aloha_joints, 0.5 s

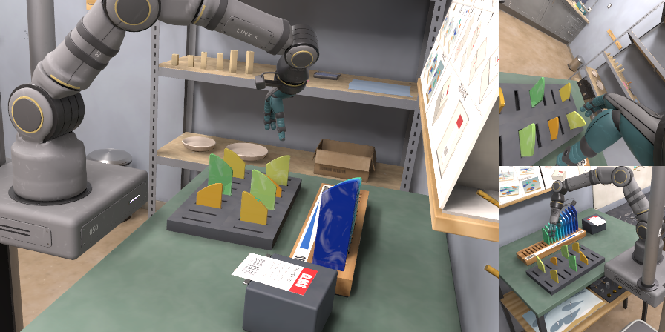R joints 2 32 36 82 19 69 -101, 428 268 194, 8 2 -100, -51 86 -3, 74, tips 12 -4 105, 18 82 105, 3 83 105. Torso joints 583. Base. Camera 652 -805 498, -23 91 -34, 96 27 8
[0.040, 0.558, 0.621, 1.433, 0.332, 1.213, -1.754, 0.92, 0.012, -0.004, 0.105, 0.018, 0.082, 0.105, 0.003, 0.083, 0.105, 0.583, 0.000, 0.000, 0.000]

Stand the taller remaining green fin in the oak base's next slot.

[-0.033, 0.652, 0.684, 1.366, 0.201, 1.490, -2.009, 0.93, 0.012, -0.004, 0.105, 0.018, 0.082, 0.106, 0.004, 0.083, 0.105, 0.583, 0.000, 0.000, 0.000]
